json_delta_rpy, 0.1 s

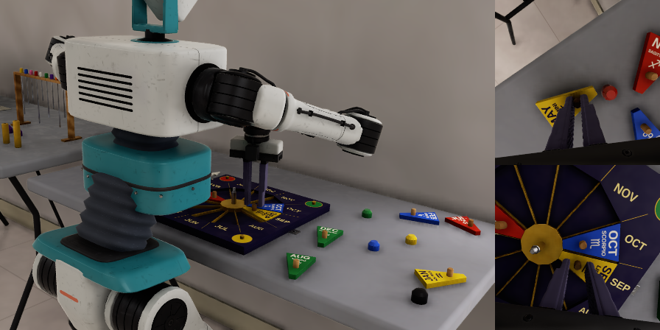R 351 -71 51, 1 0 -100, 34 -94 1, 26. L 484 547 45, 0 0 -100, 91 -42 0, 12. Base. Camera -773 -906 573, 76 58 -29, 62 -79 4

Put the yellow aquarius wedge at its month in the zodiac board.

{"right": {"position": {"x": -0.3, "y": -10.2, "z": 2.7}, "rotation": {"roll": 0.0, "pitch": 0.0, "yaw": 0.5}}, "left": {"position": {"x": -7.8, "y": -21.2, "z": 8.4}, "rotation": {"roll": 0.0, "pitch": -0.1, "yaw": -1.3}, "grip": 0.00}}
